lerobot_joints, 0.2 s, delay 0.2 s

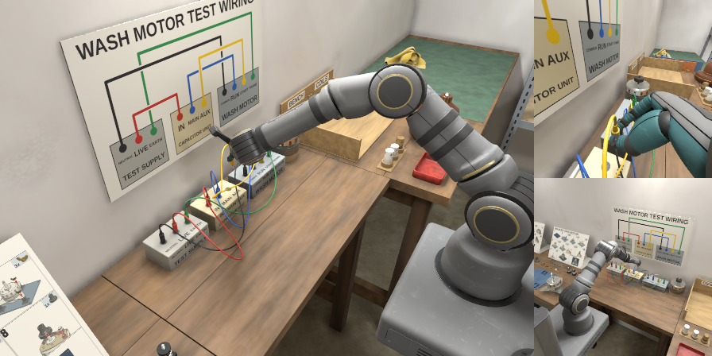R joints 10 50 26 81 89 -56 -12, 669 -35 176, 67 0 -75, 0 -100 1, 2, tips 12 29 104, 13 48 105, 5 38 53. Torso joints 595. Base. Camera 109 621 742, 46 -66 -60, -83 -56 0
{"j1.pos": 9.7, "j2.pos": 50.0, "j3.pos": 26.3, "j4.pos": 81.1, "j5.pos": 89.0, "j6.pos": -56.4, "j7.pos": -12.3, "grip.pos": 2, "thumb_x.pos": 11.6, "thumb_y.pos": 28.8, "thumb_z.pos": 104.1, "index_x.pos": 13.4, "index_y.pos": 48.3, "index_z.pos": 105.4, "middle_x.pos": 5.4, "middle_y.pos": 37.9, "middle_z.pos": 52.7, "t1.pos": 595.4, "forward.pos": 0.0, "left.pos": 0.0, "turn_left.pos": 0.0}

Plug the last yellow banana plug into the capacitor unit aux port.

{"j1.pos": 6.4, "j2.pos": 62.5, "j3.pos": 22.8, "j4.pos": 71.4, "j5.pos": 84.0, "j6.pos": -53.7, "j7.pos": -7.4, "grip.pos": 0, "thumb_x.pos": 12.9, "thumb_y.pos": 37.7, "thumb_z.pos": 101.3, "index_x.pos": 14.8, "index_y.pos": 39.7, "index_z.pos": 102.5, "middle_x.pos": 5.4, "middle_y.pos": 37.9, "middle_z.pos": 52.5, "t1.pos": 595.4, "forward.pos": 0.0, "left.pos": 0.0, "turn_left.pos": 0.0}
